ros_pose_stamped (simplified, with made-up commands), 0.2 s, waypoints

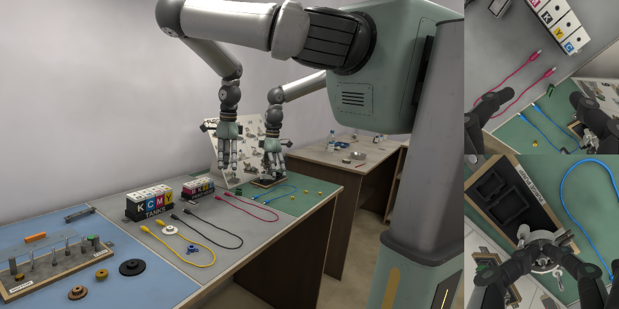R 526 -40 60, -6 2 -100, -98 20 6, 0, tips 0 -10 145, 23 90 138, 0 8 147, -23 90 138. L 464 219 144, 1 0 -100, 90 -43 1, 65, tips 0 43 145, 23 -102 129, 0 -40 147, -23 -99 132. Base. Camera -362 702 427, 82 -51 -26, -51 -86 7
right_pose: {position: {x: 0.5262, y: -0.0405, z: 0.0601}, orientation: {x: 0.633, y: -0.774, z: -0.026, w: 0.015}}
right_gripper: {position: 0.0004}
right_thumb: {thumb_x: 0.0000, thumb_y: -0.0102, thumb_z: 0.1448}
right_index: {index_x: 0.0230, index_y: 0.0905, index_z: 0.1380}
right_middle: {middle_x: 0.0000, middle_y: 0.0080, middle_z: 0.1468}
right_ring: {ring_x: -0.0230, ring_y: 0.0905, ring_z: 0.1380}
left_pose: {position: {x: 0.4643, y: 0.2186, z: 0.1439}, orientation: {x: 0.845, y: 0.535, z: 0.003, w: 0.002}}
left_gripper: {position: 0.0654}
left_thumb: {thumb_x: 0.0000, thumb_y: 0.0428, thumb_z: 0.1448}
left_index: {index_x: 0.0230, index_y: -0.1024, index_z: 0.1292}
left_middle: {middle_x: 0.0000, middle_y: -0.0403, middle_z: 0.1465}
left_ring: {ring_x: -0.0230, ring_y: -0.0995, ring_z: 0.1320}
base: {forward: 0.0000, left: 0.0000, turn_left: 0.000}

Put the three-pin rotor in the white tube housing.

right_pose: {position: {x: 0.5262, y: -0.0402, z: 0.0608}, orientation: {x: 0.633, y: -0.774, z: -0.026, w: 0.015}}
right_gripper: {position: 0.0019}
right_thumb: {thumb_x: 0.0000, thumb_y: -0.0110, thumb_z: 0.1448}
right_index: {index_x: 0.0230, index_y: 0.0905, index_z: 0.1379}
right_middle: {middle_x: 0.0000, middle_y: 0.0086, middle_z: 0.1466}
right_ring: {ring_x: -0.0230, ring_y: 0.0905, ring_z: 0.1379}
left_pose: {position: {x: 0.4643, y: 0.2184, z: 0.1445}, orientation: {x: 0.845, y: 0.535, z: 0.004, w: 0.002}}
left_gripper: {position: 0.0456}
left_thumb: {thumb_x: 0.0000, thumb_y: 0.0318, thumb_z: 0.1448}
left_index: {index_x: 0.0230, index_y: -0.1024, index_z: 0.1291}
left_middle: {middle_x: 0.0000, middle_y: -0.0293, middle_z: 0.1465}
left_ring: {ring_x: -0.0230, ring_y: -0.1028, ring_z: 0.1290}
base: {forward: 0.0001, left: -0.0001, turn_left: 0.000}
